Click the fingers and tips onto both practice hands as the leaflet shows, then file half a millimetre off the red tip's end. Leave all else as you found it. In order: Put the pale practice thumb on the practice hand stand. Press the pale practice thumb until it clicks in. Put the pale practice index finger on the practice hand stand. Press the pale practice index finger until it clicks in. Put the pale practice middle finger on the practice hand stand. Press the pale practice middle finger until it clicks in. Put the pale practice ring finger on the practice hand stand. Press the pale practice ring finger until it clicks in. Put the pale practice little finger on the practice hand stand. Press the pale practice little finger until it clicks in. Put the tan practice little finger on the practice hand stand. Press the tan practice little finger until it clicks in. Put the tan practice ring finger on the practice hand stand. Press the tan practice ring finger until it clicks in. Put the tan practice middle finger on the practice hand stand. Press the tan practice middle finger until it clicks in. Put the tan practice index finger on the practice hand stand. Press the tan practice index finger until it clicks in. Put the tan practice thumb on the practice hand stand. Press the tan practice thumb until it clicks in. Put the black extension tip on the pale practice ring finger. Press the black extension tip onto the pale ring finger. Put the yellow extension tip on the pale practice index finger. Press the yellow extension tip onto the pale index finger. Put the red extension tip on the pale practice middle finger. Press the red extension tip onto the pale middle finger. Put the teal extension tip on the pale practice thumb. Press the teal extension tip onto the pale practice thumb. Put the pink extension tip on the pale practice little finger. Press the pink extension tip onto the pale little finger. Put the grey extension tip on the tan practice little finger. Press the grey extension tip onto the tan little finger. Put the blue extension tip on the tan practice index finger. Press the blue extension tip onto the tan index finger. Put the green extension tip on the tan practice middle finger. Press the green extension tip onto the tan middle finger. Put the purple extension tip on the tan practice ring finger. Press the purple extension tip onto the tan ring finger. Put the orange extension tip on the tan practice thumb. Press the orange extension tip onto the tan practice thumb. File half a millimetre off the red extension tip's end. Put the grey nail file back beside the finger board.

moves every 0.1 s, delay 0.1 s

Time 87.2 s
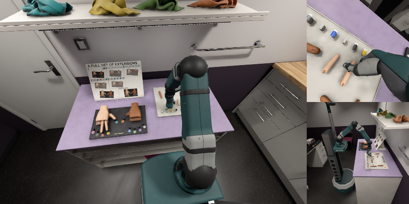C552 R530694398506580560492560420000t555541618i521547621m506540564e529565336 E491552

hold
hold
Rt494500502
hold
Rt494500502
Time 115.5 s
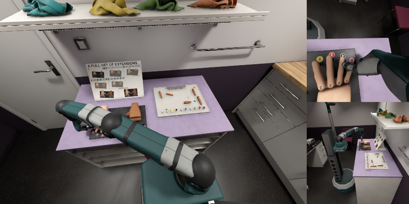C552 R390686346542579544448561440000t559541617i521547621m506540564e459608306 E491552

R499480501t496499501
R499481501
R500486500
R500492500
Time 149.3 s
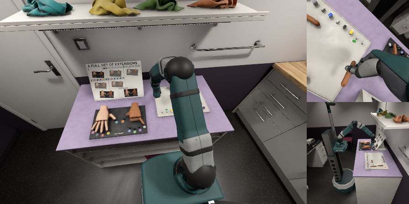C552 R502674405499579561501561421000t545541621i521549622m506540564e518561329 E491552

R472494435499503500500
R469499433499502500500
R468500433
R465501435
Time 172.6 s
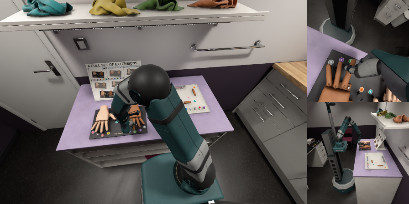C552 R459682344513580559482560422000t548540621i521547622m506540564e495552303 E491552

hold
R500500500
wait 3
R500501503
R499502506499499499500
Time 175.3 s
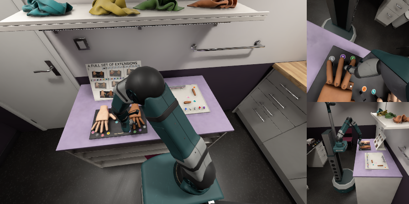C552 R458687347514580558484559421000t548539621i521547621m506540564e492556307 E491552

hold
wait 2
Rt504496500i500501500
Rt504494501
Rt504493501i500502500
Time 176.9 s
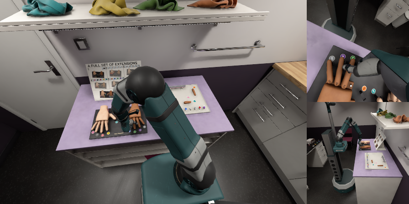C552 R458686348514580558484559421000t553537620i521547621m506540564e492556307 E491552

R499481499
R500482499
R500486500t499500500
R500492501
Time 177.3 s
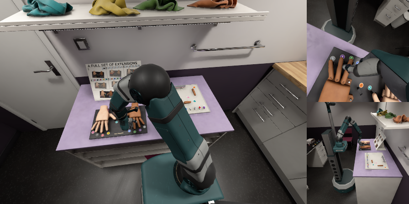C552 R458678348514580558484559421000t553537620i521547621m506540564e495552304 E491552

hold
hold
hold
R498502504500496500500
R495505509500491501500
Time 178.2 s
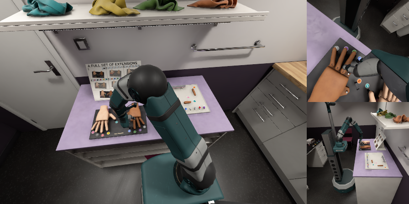C552 R454683355499580560502560420000t552537620i521547621m506540564e493556308 E491552

R498514504
R499512501500499500500
R500512501t498502501
R501512503t498506500
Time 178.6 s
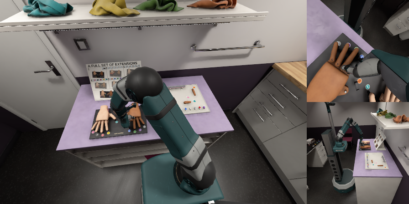C552 R452686355497580560504560420000t555532620i521547621m506540564e490559310 E491552

Rt499512498
Rt498517496
Rt496521495
R503510504t495525493
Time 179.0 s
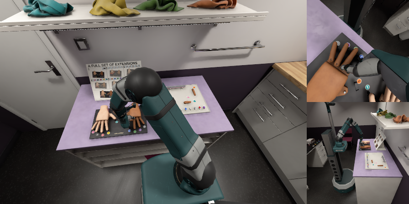C552 R452686355497580560504560420000t557533620i521547621m506540564e490559310 E491552

Rt493527491
Rt493529489
Rt492530488
Rt492530488
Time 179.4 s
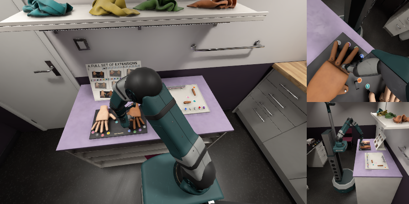C552 R452686356497580560505560420000t557537619i521547621m506540564e490559310 E491552

R504511500t492530488
R504507500
R503502500
R503492499t493528489
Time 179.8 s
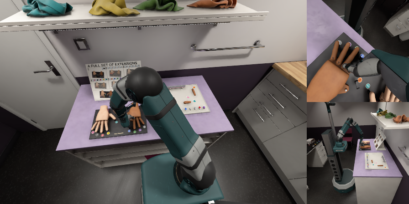C552 R452685356496580560506560420000t555542618i521547621m506540564e491558309 E491552

R502484498t494523491
R500483499t499503499
R500486500t502482509
R501492500t502477510
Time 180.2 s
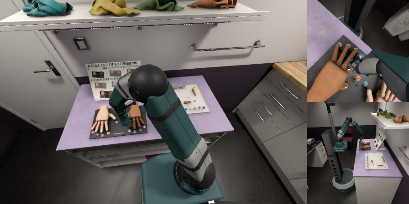C552 R453679356497580560505560420000t551556613i521547621m506540564e494554307 E491552

R500497500t501482507
Rt501490503
hold
Rt496501501
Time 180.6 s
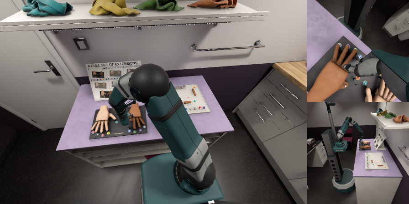C552 R453678356497580560504560420000t553539620i521547621m506540564e495554306 E491552

Rt503503498
hold
hold
hold
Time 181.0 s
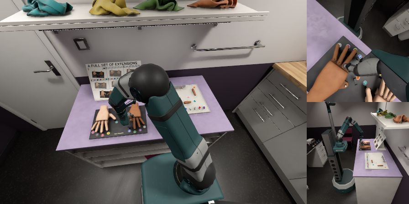C552 R453678356497580560504560420000t556541618i521547621m506540564e494554306 E491552

hold
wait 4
R502497502500502500500
R506495505500506500500
R514494511500516500500
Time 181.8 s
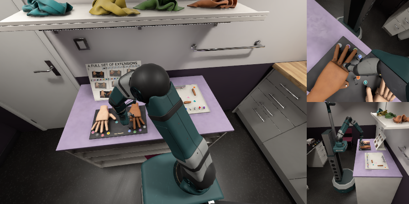C552 R454677356498580560502560420000t556541618i521547621m506540564e495554306 E491552

R522495519500527500500
R528497525500539500500
R532499529500547500500
R534500530500551500500
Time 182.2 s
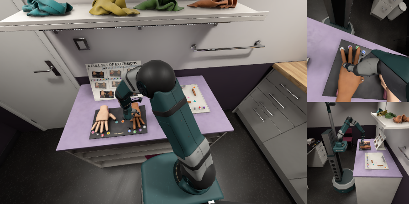C552 R465675365525580555466560428000t556541618i521547621m506540564e499554310 E491552

R535500530500553500500
R537500529500554500500
R539500528500555500500
R541499526500556500500
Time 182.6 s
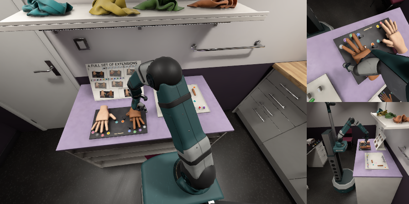C552 R482675376557580520425560473000t556541618i521547621m506540564e505557319 E491552

R542500524500555500500
R544500523501555500500
R544500521501555500500
R544500517500555500500
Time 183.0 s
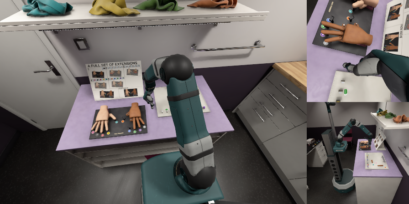C552 R500675384553580471430560538000t556541618i521547621m506540564e514559327 E491552

R544500515500555500500
R543500513501554500500
R542500511501554500500
R540499509500553500500
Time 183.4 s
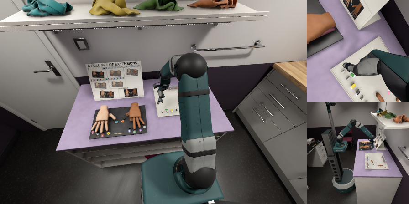C552 R519675390509580440488560579000t556541618i521547621m506540564e529560331 E491552

R538499508500552500500
R536500508501551500500
R534500507501550500500
R532500508500550500500
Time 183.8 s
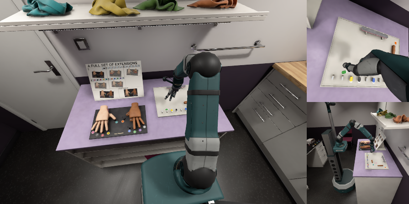C552 R534675394465580451547560565000t556541618i521547621m506540564e538560330 E491552

R530500508500549500500
R528500509500548500500
R526500510500547500500
R525501511500546500500
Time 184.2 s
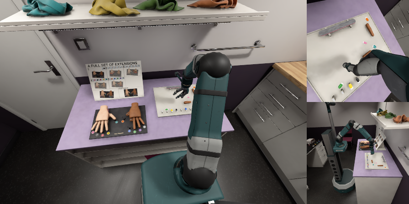C552 R544675399443580482576560524000t556541618i521547621m506540564e543559330 E491552

R523500511500542500500
R514500507500527500500
hold
R500500501
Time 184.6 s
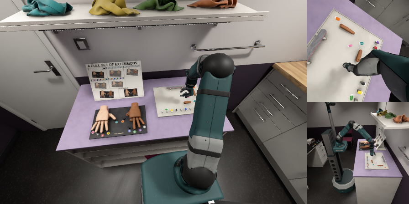C552 R551675403441580511578560485000t556541618i521547621m506540564e546560330 E491552

hold
R502500501500503500500
R510500506500518500500
R519500512500535500500
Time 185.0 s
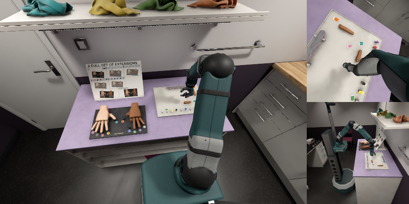C552 R552675404442580514577560481000t556541618i521547621m506540564e546561330 E491552

R523500517500543500500
R523500519500544500500
R523500520500544500500
R524500521501543500500
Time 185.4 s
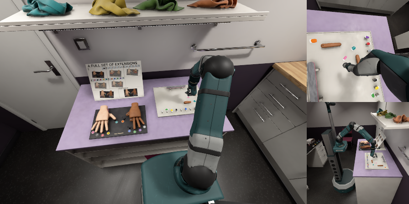C552 R563675413461580546551560439000t556541618i521547621m506540564e549564333 E491552

R524502522501541500500
R523504522500537500500
R522509519500529500500
R520515516500521500500
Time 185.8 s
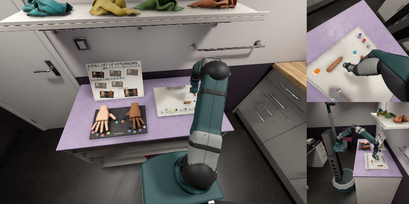C552 R574676423493580560510560421000t556541618i521547621m506540564e552572338 E491552

R517518512501514500500
R514519510501509500500
R510515507500506500500
R506510504500503500500
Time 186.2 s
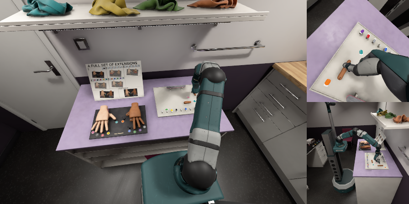C552 R582684428504580560494560420000t556541618i521547621m506540564e556582344 E491552

R503505502
R501501501501501500500
hold
R500500500500500500500
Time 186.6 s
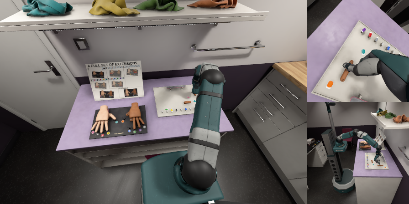C552 R583686428506580560492560421000t556541618i521547621m506540564e557585345 E491552

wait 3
R500504499500499500500
R500510499
R501515499500499500500
R501517500
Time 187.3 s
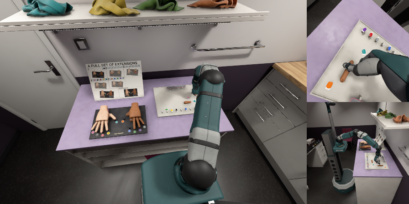C552 R583688428505580560493560420000t556541618i521547621m506540564e557586345 E491552

R501513500
R500508500
R500503500
hold
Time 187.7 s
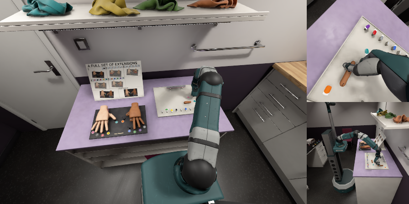C552 R583694428505580560493560420000t556541618i521547621m506540564e557590347 E491552

hold
Rt494500502
hold
Rt494500502
Rt494500501
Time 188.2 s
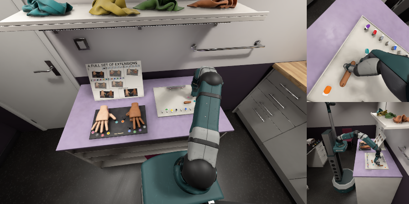C552 R583694428505580560493560420000t551541620i521547621m506540564e557590347 E491552

Rt494500501
Rt494499501
Rt494500501
Rt494500501i500501500
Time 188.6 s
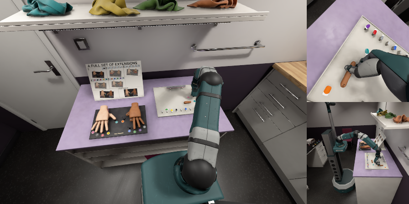C552 R583694428505580560493560420000t547540621i521547621m506540564e557590347 E491552

Rt494502501
Rt494503501i501502500
Rt495502502i501501500
hold
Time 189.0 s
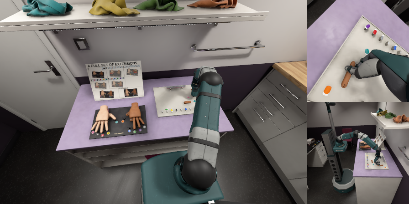C552 R583694428505580560493560420000t545540621i521548621m506540564e557590347 E491552

hold
R500499500
R500495500
R500490500
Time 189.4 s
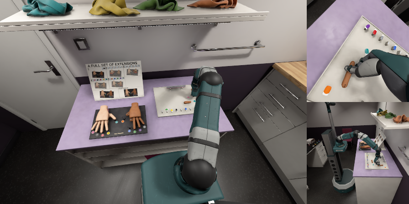C552 R583693428505580560493560420000t546540622i521550622m506540564e557589346 E491552

R499484499500499500500
R496477496500496500500
R493470493500493500500
R489466488500486500500
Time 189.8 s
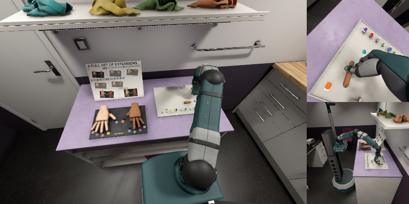C552 R582685427503580560497560420000t545540622i521550622m506540564e556582343 E491552

R485466483500479500500
R484476481500472500500
R484487482499467500500
R484495484499463500500
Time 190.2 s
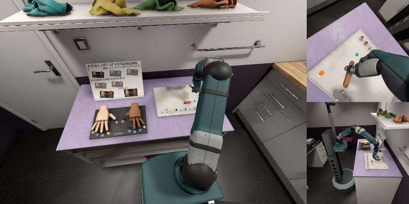C552 R576674421486579559519561423000t545540622i521550622m506540564e554571337 E491552

R484499486499461500500
R483500488499460500500
R481500491500460500500
R479500494500459500500
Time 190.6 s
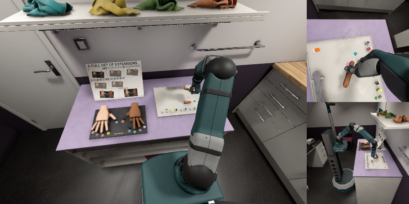C552 R566673413453580538562560449000t545540622i521550622m506540564e551565333 E491552

R477500495500458500500
R474500497500457500500
R471500499500457500500
R467500500500456500500
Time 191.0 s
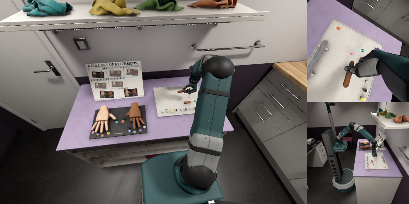C552 R557673410440580508579560489000t545540622i521550622m506540564e549564333 E491552

R463500500500454500500
R459500500500453500500
R456500499500452500500
R452500497500451500500
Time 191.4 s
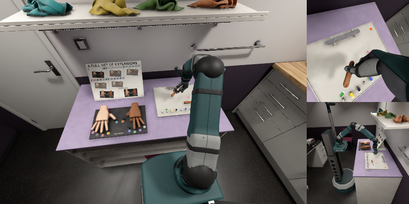C552 R541673409449580468568560542000t545540622i521550622m506540564e542566336 E491552

R448499494500449500500
R445500490500448500500
R442500486500448500500
R441500481500447500500
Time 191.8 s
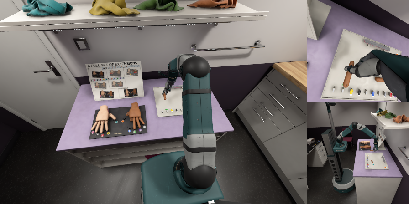C552 R521673405484580442521560577000t545540622i521550622m506540564e531567337 E491552

R440499476500446500500
R441500470500446500500
R442500465500446500500
R445499460500445500500
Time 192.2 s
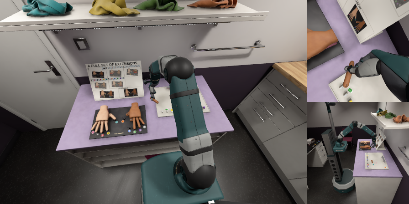C552 R497673395531580448459560568000t545540622i521550622m506540564e517565333 E491552

R449499457500445500500
R454500454500445500500
R462500455500450500500
R478500471499469500500
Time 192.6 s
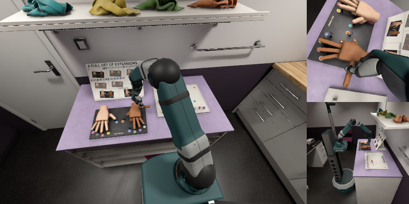C552 R474673377560580494420560508000t545540622i521550622m506540564e502559320 E491552

R493500490499489500500
hold
R501500500
R498499496500497500500
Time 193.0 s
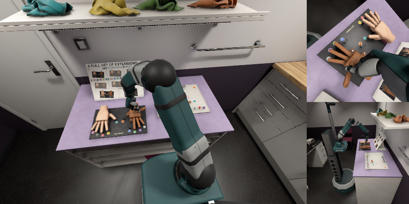C552 R470673372560580505421560493000t545540622i521550622m506540564e501559318 E491552

R487499479500478500500
R477500462500458500500
R475500454500450500500
R479501456500450500500
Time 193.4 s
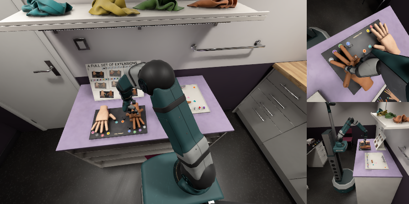C552 R464673365555580524427560468000t545540622i521550622m506540564e498556313 E491552

R481506462500456500500
R482511467500464500500
R484516475500475500500
R488519483500485500500
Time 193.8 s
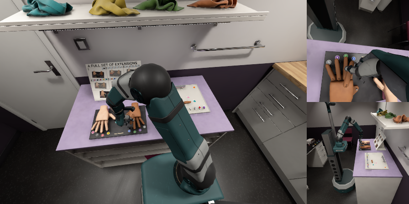C552 R454675349529580553461560430000t545539622i521550622m506540564e495552304 E491552

R493517492499493500500
R497512497499497500500
R499505499500499500500
hold
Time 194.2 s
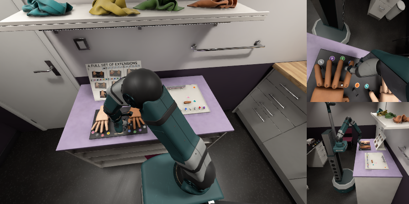C552 R451682344521580556472560425000t545539622i521550622m506540564e490556304 E491552

hold
hold
hold
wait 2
R500501504500503500500
